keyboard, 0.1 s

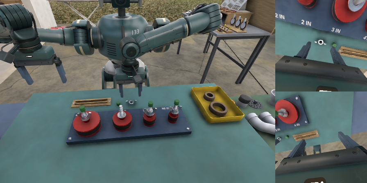R -332 302 418, 0 100 0, -100 0 -9, 110. L -27 404 461, 0 100 -1, -99 0 -10, 67. Base. Camera 473, 0 65 76, 100 -1 0

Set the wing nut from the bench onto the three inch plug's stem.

-
